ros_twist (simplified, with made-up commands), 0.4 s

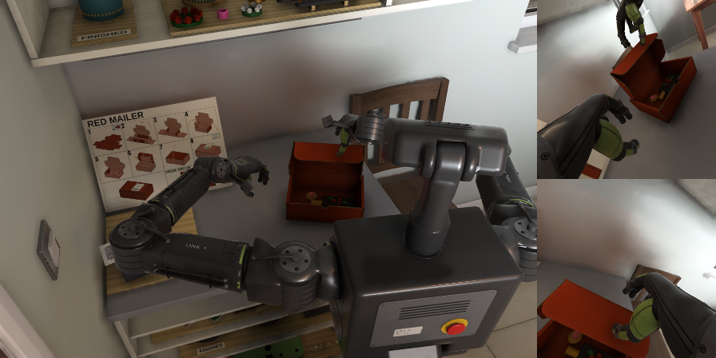R 565 4 1011, 29 19 -94, 94 -24 24, 59, tips 15 10 124, 23 84 126, 6 85 125, -10 40 66, -21 39 59. L 499 260 931, 19 -18 -97, -68 68 -26, 38, tips 15 -19 124, 24 -72 126, 6 -73 125, -10 -41 66, -21 -39 59. Base. Camera -445 299 1794, 75 -6 -66, -11 -99 -3

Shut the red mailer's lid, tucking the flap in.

right_twist: {linear: {x: -0.077, y: 0.019, z: -0.061}, angular: {x: 0.05, y: 0.22, z: 0.00}}
right_gripper: {position: 0.061}
right_thumb: {thumb_x: 0.000, thumb_y: 0.000, thumb_z: 0.000}
right_index: {index_x: 0.000, index_y: 0.000, index_z: 0.000}
right_middle: {middle_x: 0.000, middle_y: 0.000, middle_z: 0.000}
right_ring: {ring_x: 0.000, ring_y: 0.000, ring_z: 0.000}
right_little: {little_x: 0.000, little_y: 0.000, little_z: 0.000}
left_twist: {linear: {x: 0.000, y: 0.000, z: 0.000}, angular: {x: 0.00, y: 0.00, z: 0.00}}
left_gripper: {position: 0.025}
left_thumb: {thumb_x: 0.001, thumb_y: -0.008, thumb_z: 0.000}
left_index: {index_x: 0.000, index_y: 0.022, index_z: 0.000}
left_middle: {middle_x: 0.000, middle_y: 0.015, middle_z: 0.000}
left_ring: {ring_x: 0.000, ring_y: 0.000, ring_z: 0.000}
left_little: {little_x: 0.000, little_y: 0.000, little_z: 0.000}
cmd_vel: {linear: {x: 0.000, y: 0.000}, angular: {z: 0.000}}
